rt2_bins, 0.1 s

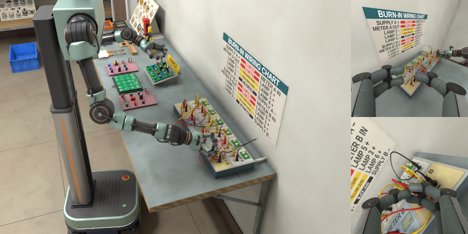R 636 -364 105, 89 8 -45, -27 -70 -66, 0, tips 0 -6 129, 12 7 131, -12 0 129. L 420 145 323, 78 -54 -33, -57 -82 0, 18, tips 0 18 129, 12 -17 130, -12 -17 130. Base. Camera 349 -1610 1197, 6 81 -59, 100 -8 0

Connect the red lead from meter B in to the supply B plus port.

0 129 128 129 128 128 128 255 128 128 128 128 128 128 128 128 128 128 128 128 128 128 128 219 128 128 128 128 128 128 128 128 128 128 128 128
